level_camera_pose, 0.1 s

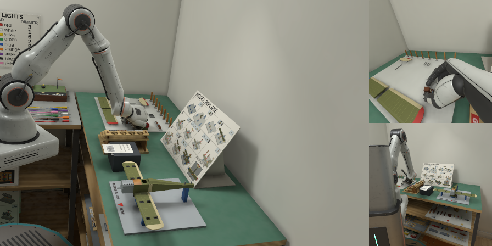R -168 767 1794, -34 71 61, 86 -3 51, 8, tips 22 46 177, 30 88 178, 2 62 106, -14 57 94, -30 56 85. Base. Camera 793, 6 38 92, 99 -16 0
R458692698466571561586497551008t500500500i500500500m500500500r500500500l500500500 B500500500

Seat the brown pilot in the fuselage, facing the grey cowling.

R458692698466571561586497551005t499505500i499502501m499500500r500500499l501500499
